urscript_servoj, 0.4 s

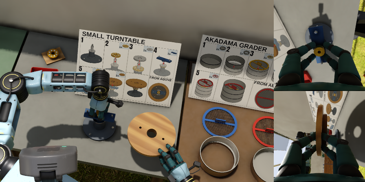R joints -4 29 6 102 122 -63 97, 482 -186 125, 43 90 11, 4 10 -99, 5, tips 19 -11 130, 19 10 130, -19 10 130, -19 -11 131. L joints 92 33 -88 93 -88 92 -110, 496 113 122, 0 0 -100, -98 -18 0, 18, tips 19 17 131, 19 -17 131, -19 -17 131, -19 17 131. Torso joints 650. Base. Camera -275 -353 1717, 50 21 -84, 49 -87 8
servoj([-0.0748, 0.5023, 0.1087, 1.7785, 2.1269, -1.1054, 1.6992]) # right
rq_move(245) # right
set_thumb([0.019, -0.011, 0.130]) # right
set_index([0.019, 0.010, 0.130]) # right
set_middle([-0.019, 0.010, 0.130]) # right
set_ring([-0.019, -0.011, 0.131]) # right
servoj([1.6086, 0.5787, -1.5439, 1.6216, -1.5411, 1.6131, -1.9179]) # left
rq_move(213) # left
set_thumb([0.019, 0.017, 0.131]) # left
set_index([0.019, -0.017, 0.131]) # left
set_middle([-0.019, -0.017, 0.131]) # left
set_ring([-0.019, 0.017, 0.131]) # left
set_torso([0.650])
set_base([0.000, 0.000, 0.0000])

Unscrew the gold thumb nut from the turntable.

servoj([-0.0746, 0.4993, 0.1098, 1.7787, 2.1335, -1.1058, 1.6956]) # right
rq_move(255) # right
set_thumb([0.019, 0.021, 0.110]) # right
set_index([0.019, -0.033, 0.092]) # right
set_middle([-0.019, -0.033, 0.092]) # right
set_ring([-0.019, 0.035, 0.083]) # right
servoj([1.6054, 0.5779, -1.5378, 1.6179, -1.5399, 1.6186, -2.8857]) # left
rq_move(243) # left
set_thumb([0.019, 0.010, 0.131]) # left
set_index([0.019, -0.010, 0.131]) # left
set_middle([-0.019, -0.012, 0.131]) # left
set_ring([-0.019, 0.012, 0.131]) # left
set_torso([0.649])
set_base([0.000, 0.000, -0.0001])
